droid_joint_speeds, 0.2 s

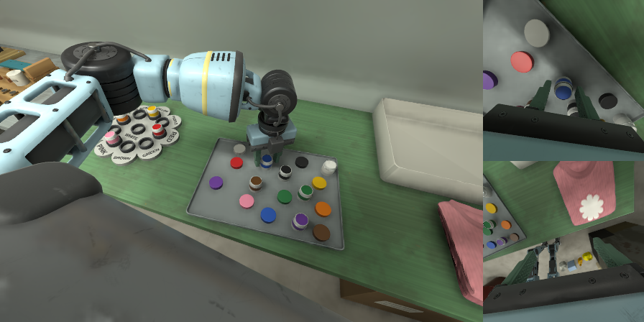R joints 146 65 -98 121 -69 100 -123, 394 -303 1083, 0 0 -100, 0 -100 0, 110. L joints 115 27 -98 93 -91 82 -75, 521 112 883, -1 0 -100, 63 -77 0, 47. Torso joints 413. Base. Head 25 52. Camera 179 32 1313, 56 26 -78, 42 -91 0

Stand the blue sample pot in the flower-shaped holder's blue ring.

[0.00, 0.00, 0.00, 0.00, 0.00, 0.00, 0.00, 0.00, 0.00, 0.00, 0.00, 0.00, 0.00, 0.00, 0.00, 0.74, 0.000, 0.000, 0.000, 0.00, 0.00, 0.00]
